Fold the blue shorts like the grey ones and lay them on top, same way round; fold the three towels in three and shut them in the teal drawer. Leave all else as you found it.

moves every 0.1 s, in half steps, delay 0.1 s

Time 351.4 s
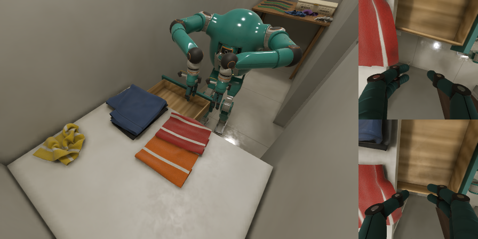C550 R514649419498600495542505590036t500473645i512526646m488526646e494591490 L549650403496599490543511590036t500527646i512474647m488474647e624591418

B554497505
B555497506
B552497505
B544497504
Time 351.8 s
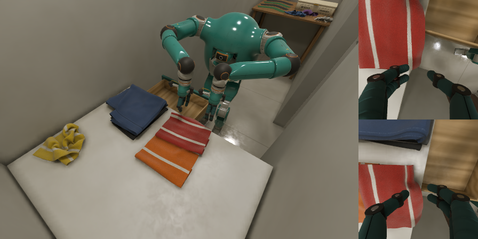C550 R502650397498600496541504591036t500473645i512526646m488526646e481591468 L538651381496599491541510591036t500527646i512474647m488474647e612591399

B532498503
B516499502
hold
hold
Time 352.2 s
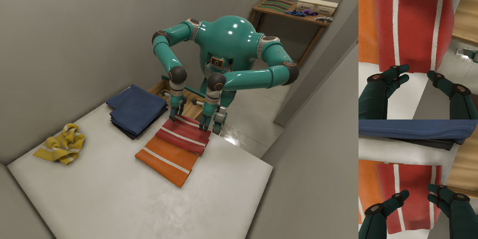C550 R496650386498600496540504591036t500473645i512526646m488526646e477591460 L532651370497600491540510591036t500527646i512474647m488474647e608591391

hold
hold
hold
hold
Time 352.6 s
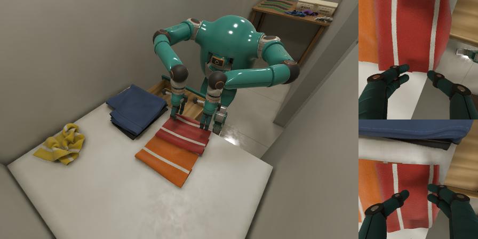C550 R497650387498600496540504591036t500473645i512526646m488526646e477591460 L533651371496600491540510591036t500527646i512474647m488474647e609591392

hold
hold
hold
R495510497 L495512494
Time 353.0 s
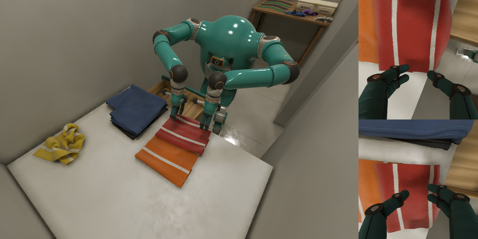C550 R497650387498600496540505591036t500473645i512526646m488526646e477591460 L533651371496599491540510591036t500527646i512474647m488474647e608591392

R489520495 L491524489503500499500
R487526494503502499500 L489532488
R490530493 L491534489503502499500
R495532494 L495536494
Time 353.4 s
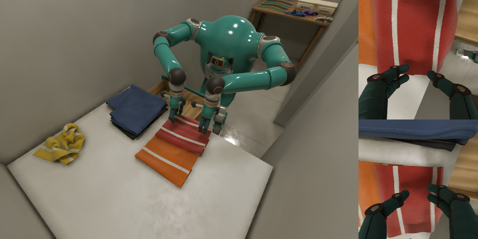C550 R494654386499600497541503591036t500473645i512526646m488526646e478594459 L531656369497600492541508591036t500527646i512474647m488474647e605595392

R497534498 L498536496
R499534502 L498534499
R500530500 L500528500
R500516500 L502518501
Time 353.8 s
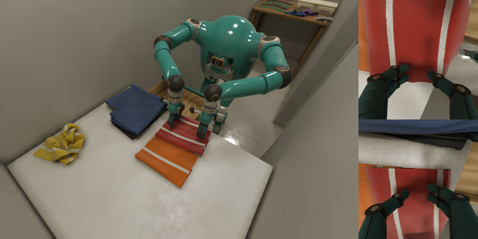C550 R494661385498600497541503591036t500473645i512526646m488526646e478598459 L530664368497600493541508591036t500527646i512474647m488474647e604599392

R502506501
hold
R500500500
hold
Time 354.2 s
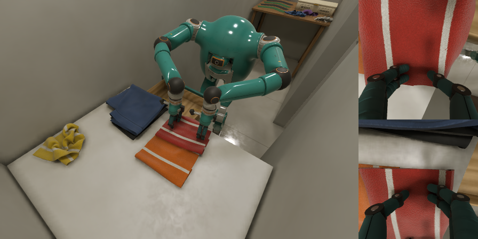C550 R494663385498600497541503591036t500473645i512526646m488526646e478598459 L530665369497600493541508591036t500527646i512474647m488474647e605599392

hold
R500502500 L500502500
R500504500 L498504499
R500506500 L498508499
L500508500
R500504500 L501508498
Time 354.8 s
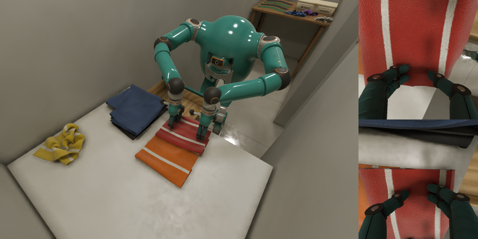C550 R494664385498600497541503591036t500473645i512526646m488526646e478599459 L530666368497600493541508591036t500527646i512474647m488474647e604600392

hold
R500506500 L500506500501500498500
R500506500501500498500
hold
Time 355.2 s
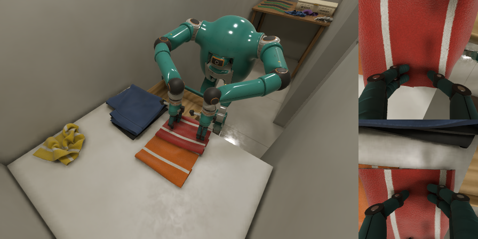C550 R494664385498600497541503591036t500473645i512526646m488526646e478599458 L530666368497600493541508591036t500527645i512474647m488474647e604600392

L500508500t500501500
Rm500500501
R501506498
hold
R500506500
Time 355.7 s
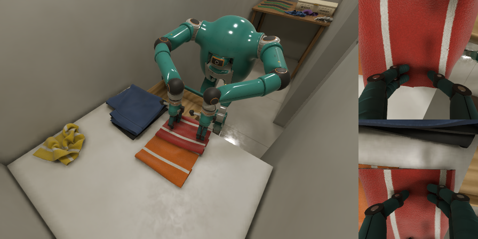C550 R494664385499600497541503591036t500473646i512526646m488525647e478599458 L530666368497600493541508591036t500527645i512474647m488474647e604600392

Rt500500501
hold
Rm500501501
Rm500501500
Rt500505500i500497501m500496500 Lt500497501i500504500m500504500
Rt500506500i500496501m500494500 Lt500496500i500505500m500505500
Rt500507499i500495500 Lt500495500i500505500
Rt500507500i500494500m500495500 Lt500494500i500505500m500505500
Rt500506500i500494500m500494500 Li500505500m500505500
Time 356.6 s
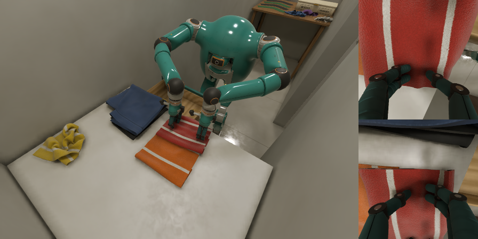C550 R494664385499600497541503591025t500479646i512521647m488520647e478599458 L530666368497600493541508591028t500522645i512478647m488477647e604600392

Rt500506500i500494500 Lt500495500i500506500m500505500
Rt500506500i500494500m500495500 Lt500495500i500506500m500505500
Rt500507500i500494500m500494500 Lt500495500i500506500m500505500
Ri500494500m500494500 Lt500495500i500506500m500505500
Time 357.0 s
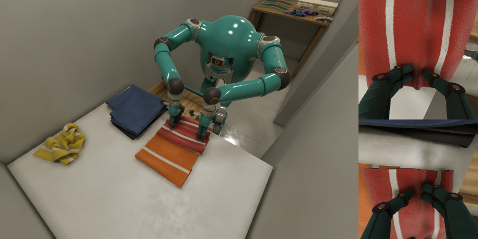C550 R494664385499600497541503591015t500484646i512515647m488515647e478599458 L530666368497600493541508591018t500517646i512482647m488482647e604600392

R500506500t500501499i500494499m500494499 Lt500495500i500506500m500505500
Ri500493499m500493499 Lt500495500i500506500m500505500
Ri500493499m500493499 Lt500494500i500507499m500505500
Lt500494500i500507499m500506500
